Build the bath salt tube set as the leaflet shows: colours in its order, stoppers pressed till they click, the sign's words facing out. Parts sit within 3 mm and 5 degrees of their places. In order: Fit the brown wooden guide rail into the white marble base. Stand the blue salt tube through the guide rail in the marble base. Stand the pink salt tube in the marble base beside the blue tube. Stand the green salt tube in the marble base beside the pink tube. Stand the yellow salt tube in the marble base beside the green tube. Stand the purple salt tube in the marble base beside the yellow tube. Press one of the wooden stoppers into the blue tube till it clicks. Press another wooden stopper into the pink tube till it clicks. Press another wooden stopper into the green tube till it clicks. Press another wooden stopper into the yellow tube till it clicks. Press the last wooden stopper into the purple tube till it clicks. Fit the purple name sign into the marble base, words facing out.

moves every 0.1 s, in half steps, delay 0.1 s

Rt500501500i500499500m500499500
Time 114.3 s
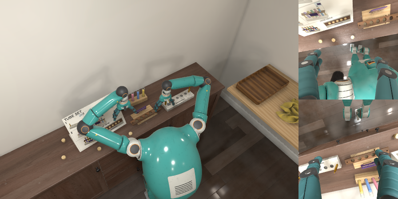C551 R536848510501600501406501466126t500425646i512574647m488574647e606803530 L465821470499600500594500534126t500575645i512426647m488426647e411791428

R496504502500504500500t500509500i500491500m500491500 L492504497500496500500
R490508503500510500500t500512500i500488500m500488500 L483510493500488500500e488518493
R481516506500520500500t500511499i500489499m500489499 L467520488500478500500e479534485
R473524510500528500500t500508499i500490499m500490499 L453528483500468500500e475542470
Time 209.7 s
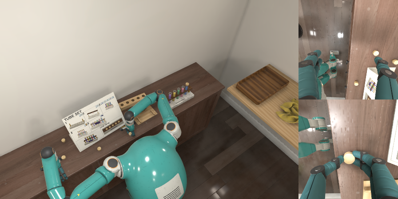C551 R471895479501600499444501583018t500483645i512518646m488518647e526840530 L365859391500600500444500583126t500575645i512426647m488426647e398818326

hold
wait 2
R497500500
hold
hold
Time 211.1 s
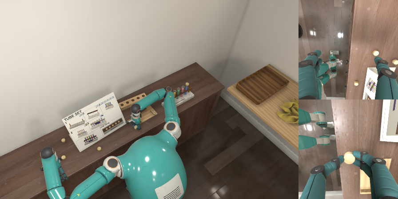C551 R484883489499600500444500583018t500483645i512518646m488518647e542833532 L365859391500600500444500583126t500575645i512426647m488426647e398818326

R597472567t500524488i500482493m500479491e648462471
R595470567t500523489i500483493m500480492e643462456
R596470569t500520491i500485494m500482493
R596472569502500499500
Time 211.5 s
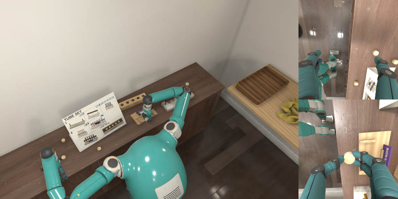C551 R506876504499600500444500583017t500483645i512518646m488518647e574825526 L365858391500600500444500583126t500575645i512426647m488426647e398818326

R595472567
R596470569
R599470569
R596470569
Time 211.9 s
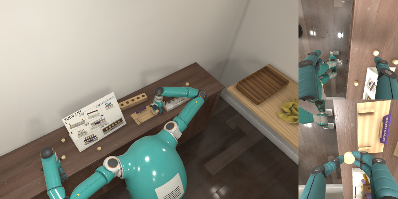C551 R527870518500600500444500583018t500483645i512518646m488518647e598816509 L365859391500600500444500583126t500575645i512426647m488426647e398817326

R596470569e545474429
R595470567503498500500t500522490i500484494m500481493e535484439
R596470569t500524488i500482492m500479491e526490453
R597470567502500499500t500527486i500480491m500477490
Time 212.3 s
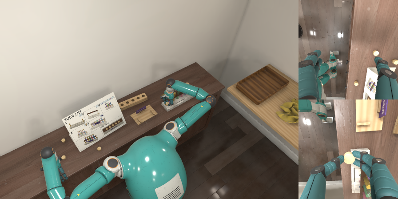C551 R548864533499600500444499583017t500483645i512518646m488518647e609810493 L365859391500600500444500583126t500575645i512426647m488426647e398818326

R595472567t500528485i500479491m500476489
R596470569
R594472570
R591474575
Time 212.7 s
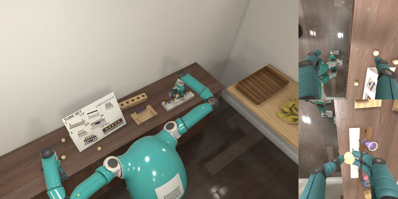C551 R569857548499600500444500583017t500483645i512518646m488518647e612808487 L365859391500600500444500583126t500575645i512426647m488426647e398818326

R579476580503500497500
R550484588
R517492590
R493500573
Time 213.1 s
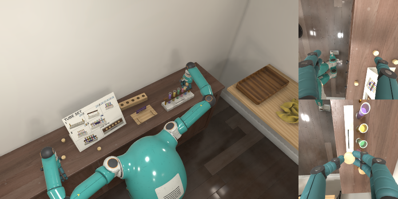C551 R583853565499600500444499583017t500483645i512518646m488518647e609810494 L365859391500600500444500583126t500575645i512426647m488426647e398818326

R482504551
R485504526
Rt500525488i500481492m500477491
Rt500519491i500485494m500482493
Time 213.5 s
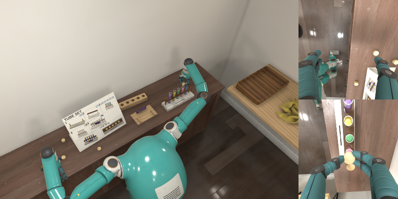C551 R581853574500600500444499583017t500483645i512518646m488518647e602815505 L365859391500600500444500583126t500575645i512426647m488426647e398818326

R500500500
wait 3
R500502500
R498506501
R500510503
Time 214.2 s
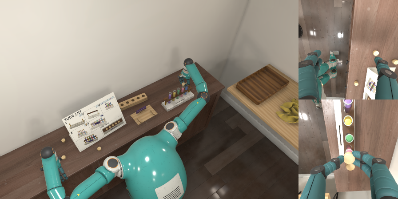C551 R581853574500600501444499583018t500483645i512518646m488518647e602815505 L365859391500600500444500583126t500575645i512426647m488426647e398818326

R500512503
R501512502501500502500
R500510500
R500510500
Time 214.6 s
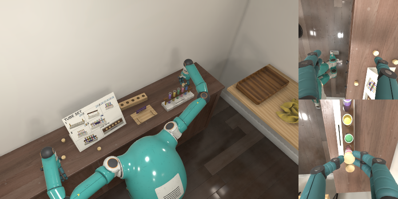C551 R581856575500600501444499583018t500483645i512518646m488518647e602815504 L365859391500600500444500583126t500575645i512426647m488426647e398818326

R500510500
R500510500
R500508500
R500508500
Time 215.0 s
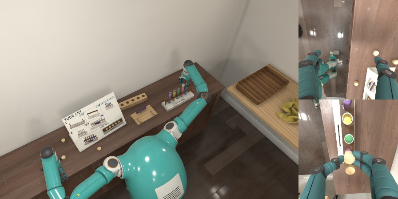C551 R581858575499600501444499583018t500483645i512518646m488518647e603815504 L365859391500600500444500583126t500575645i512426647m488426647e398818326

R500508500
R500508500
R500510500
R500510500
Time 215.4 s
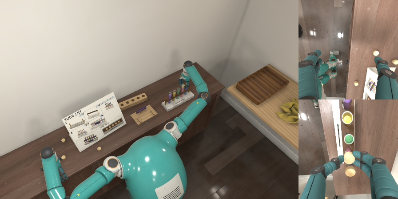C551 R581860575499600501444499583018t500483645i512518646m488518647e603815504 L365859391500600500444500583126t500575645i512426647m488426647e398818326

R500510500
R500512500t500522490i500483493m500480492
R500516500t500525488i500481492m500478490
R500518500t500527486i500479491m500476489
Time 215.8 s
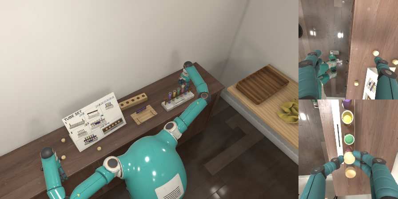C551 R581860574499600502444498583017t500483645i512518646m488518647e603814503 L365859391500600500444500583126t500575645i512426647m488426647e398818326

R501522502
R500524503
R501502502500500500500t500528486m500477491
R501500502497500500500
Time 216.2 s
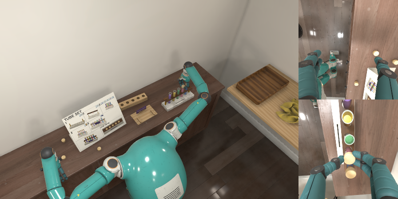C551 R581861574499600502444497583017t500484644i512518645m488518646e604814503 L365859391500600500444500583126t500575645i512426647m488426647e398818326

hold
hold
hold
hold
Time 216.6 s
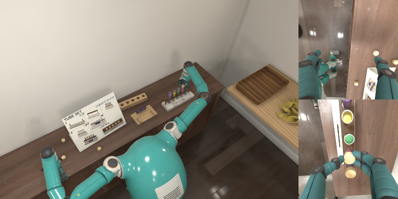C551 R581861574499600501444498583017t500484645i512518646m488518646e603814503 L365859391500600500444500583126t500575645i512426647m488426647e398818326

R500500500t500525487i500481492m500478491
Rt500512495i500491497m500490497
Rt500499500i500501500m500501500
Rt500498500i500501500m500502500
R500500500t500498500i500503500m500503500
Rt500497500i500503500m500503500
Rt500492500i500508500m500507500
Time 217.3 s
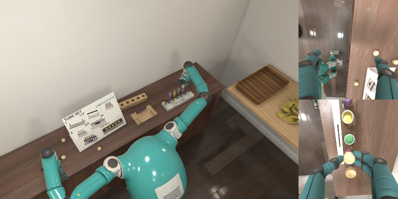C551 R581861574499600501444499583023t500481645i512520646m488521647e603814503 L365859391500600500444500583126t500575645i512426647m488426647e398818326

Rt500492500
Ri500504501m500504500
R498496501t500496501i500503501m500503500
R496480498
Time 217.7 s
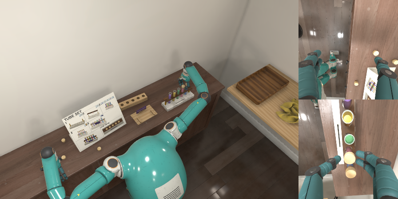C551 R581861574499600501444499583037t500473645i512527646m488527647e603814503 L365859391500600500444500583126t500575645i512426647m488426647e398818326

R488466492t500498500i500501500
R467462473
R440470453
R418490436
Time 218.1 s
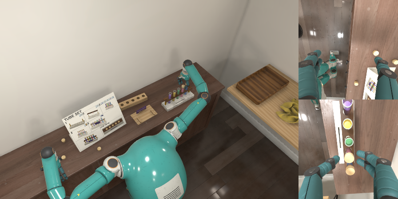C551 R577855572499600501444498583041t500470645i512529647m488529647e603814503 L365859391500600500444500583126t500575645i512426647m488426647e398818326

R403510424
R400518420497500500500
R397520419
R398522421
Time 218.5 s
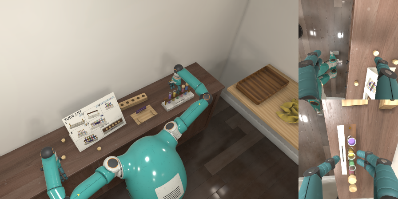C551 R558855557500600502444499583041t500470645i512529647m488529647e605812500 L365859391500600500444500583126t500575645i512426647m488426647e398818326

R398522421
R397520419
R397520419
R397520419e448528559
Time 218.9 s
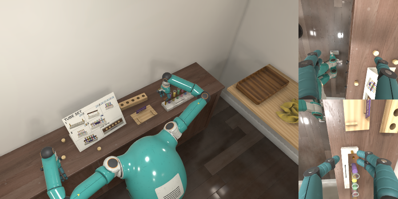C551 R536859540500600502444499583041t500470645i512529647m488529647e601814505 L365859391500600500444500583126t500575645i512426647m488426647e398818326

R398520421496500501500e432528565
R400520420e417530566
R400520420e400530565
R399518422e388528559
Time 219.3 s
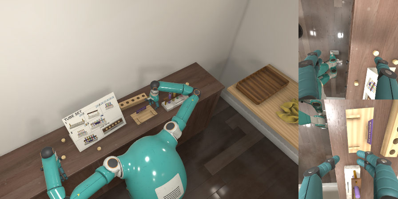C551 R514864522500600501444499583041t500470645i512529647m488529647e587821519 L365859391500600500444500583126t500575645i512426647m488426647e398818326

R399520422e375524549
R400520420e367520537
R400520420497500500500e359516524
R398520421e361512511
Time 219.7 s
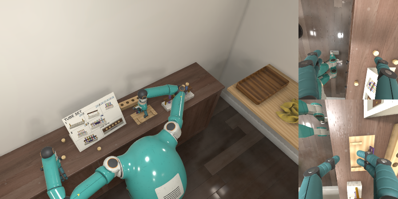C551 R491868505500600501444499583041t500470645i512529647m488529647e560826530 L365859391500600500444500583126t500575645i512426647m488426647e398818326

R398520421
R400518420
R400518420
R399520422
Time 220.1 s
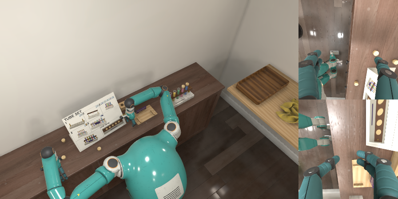C551 R469872488501600500444500583041t500470645i512529647m488529647e529828530 L365859391500600500444500583126t500575645i512426647m488426647e398818326

R398520421
R398518421
R401518421
R398520421
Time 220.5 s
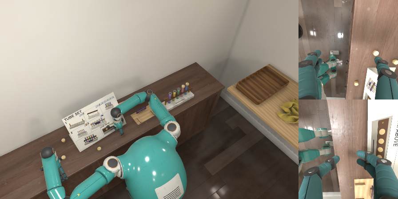C551 R447876471501600500444500583041t500470645i512529647m488529647e502830519 L365859391500600500444500583126t500575645i512426647m488426647e398818326

R398520421498500501500
R402518426e420498413
R413516432
R431512448
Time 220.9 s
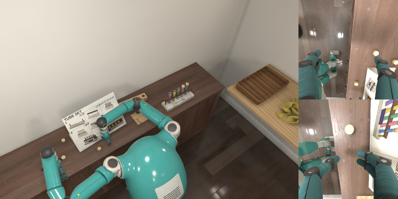C551 R426881454501600500444501583041t500470645i512529647m488529647e482830501 L365859391500600500444500583126t500575645i512426647m488426647e398818326

R452508464
R474504485
R492500496
R498500501
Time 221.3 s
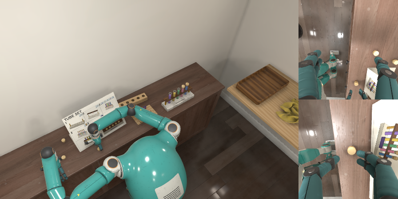C551 R415883445501600500444501583041t500470645i512529647m488529647e474831489 L365859391500600500444500583126t500575645i512426647m488426647e398818326

hold
hold
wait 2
R497508503
R494520505
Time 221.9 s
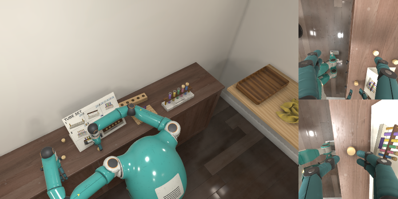C551 R415883445500600500444500583041t500470645i512529647m488529647e475831490 L365859391500600500444500583126t500575645i512426647m488426647e398818326

R494530505
R497532505
R498532504
R498530501t500504500i500495500m500495500
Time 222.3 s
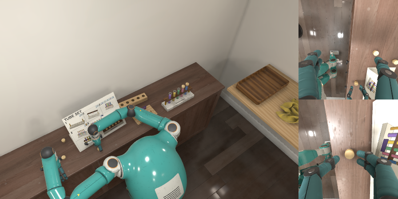C551 R414889447500600500444500583041t500470645i512529647m488529647e474834490 L365859391500600500444500583126t500575645i512426647m488426647e398818326

R500528500m500494500
R502522499t500505500i500495500m500494500
R500512500t500505500i500495500m500494500
R500504500t500504500i500495500m500494500
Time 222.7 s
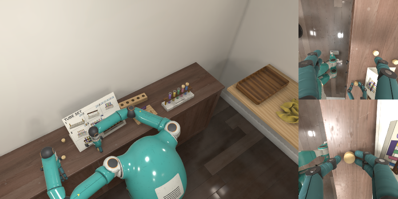C551 R414894447500600500444500583031t500475645i512524647m488523647e474838490 L365859391500600500444500583126t500575645i512426647m488426647e398818326

Rt500504500i500495500m500494500
Rt500504500i500495500m500494500
Rt500504500i500495500m500494500
Rt500499500i500495500m500499499
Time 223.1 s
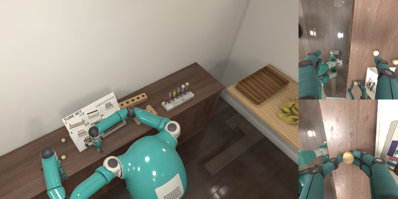C551 R414895447500600500444500583022t500479646i512518647m488517647e474838490 L365859391500600500444500583126t500575645i512426647m488426647e398818326

Rt500505499i500496499m500494498
Rt500517493i500489495m500486494
Rt500523490i500485493m500483493
hold
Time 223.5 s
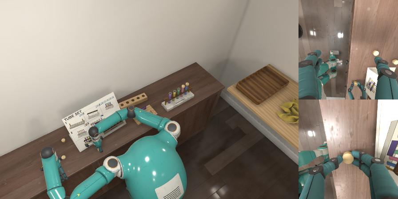C551 R414895447500600500444500583018t500480645i512515646m488516647e474838490 L365859391500600500444500583126t500575645i512426647m488426647e398818326

R500498500m500483493
R505480503
R515462511e508474516
R541454534e527470545
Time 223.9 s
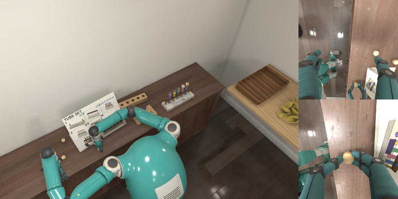C551 R414892447500600500444500583018t500481645i512515646m488516647e475837490 L365859391500600500444500583126t500575645i512426647m488426647e398818326

R569454555e550476573
R590460571t500522491i500485494m500482493e573482591
R601470578t500524489i500482493m500480492
R603474581t500527487i500480491m500477490
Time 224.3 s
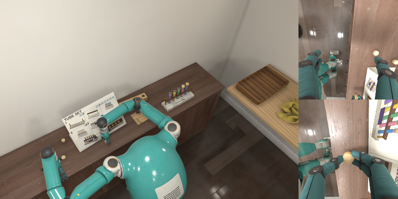C551 R430883459499600500444500583017t500481645i512515646m488516647e485832505 L365859391500600500444500583126t500575645i512426647m488426647e398817326

R605474582t500528486i500479491m500476489
R605474582502500499500
R605474579
R606474581
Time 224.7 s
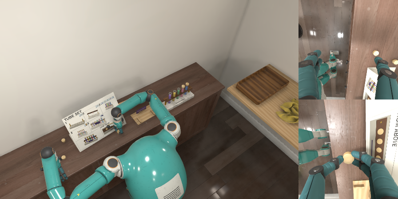C551 R452877477499600500444499583017t500481645i512515646m488515647e507830522 L365859391500600500444500583126t500575645i512426647m488426647e398817326

R605474582e630482540
R605474582
R605472582
R605472582
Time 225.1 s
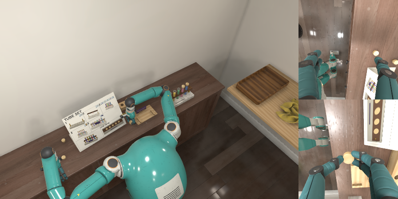C551 R475871494499600500444499583017t500481645i512515646m488516647e535828531 L365859391500600500444500583126t500575645i512426647m488426647e398817326

R603474581502500499500
R603474581
R603472581
R603472581t500523490i500483493m500480492
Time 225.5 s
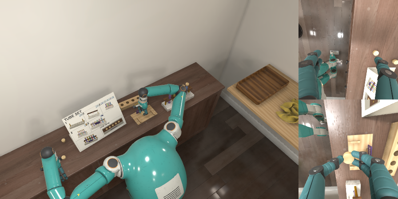C551 R498865512499600500444499583017t500481645i512515646m488516647e565825529 L365859391500600500444500583126t500575645i512426647m488426647e398817326

R603474581t500520492i500485494m500483493
R603474581
R602472579503500500500
R600472580t500522491m500482493
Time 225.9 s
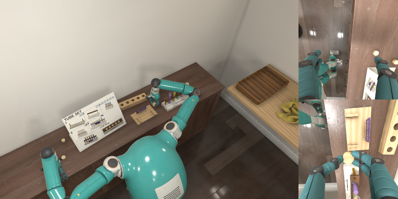C551 R520859529499600500444500583018t500481645i512515646m488516647e590819517 L365859391500600500444500583126t500575645i512426647m488426647e398817326

R602474582t500521491
R605474582
R605474582t500524488i500482492m500479491
R603472581t500527487i500480491m500477490
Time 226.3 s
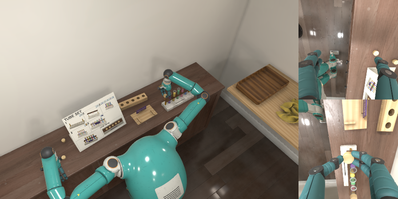C551 R543853547499600500445499583017t500481645i512515646m488516647e602814505 L365859391500600500444500583126t500575645i512426647m488426647e398817326

R600474580t500528486i500479491
R598482577m500476489
R589494569503498497500
R559514550
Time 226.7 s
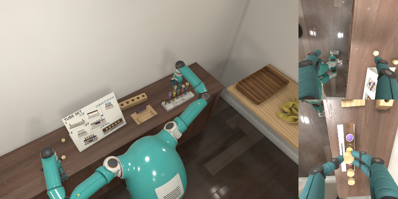C551 R565849563499600500444499583017t500481645i512515646m488516647e603813502 L365859391500600500444500583126t500575645i512426647m488426647e398817326

R530528527502500499500
R510522512t500525488i500481492m500478491
Rt500520492i500485494m500483493
hold
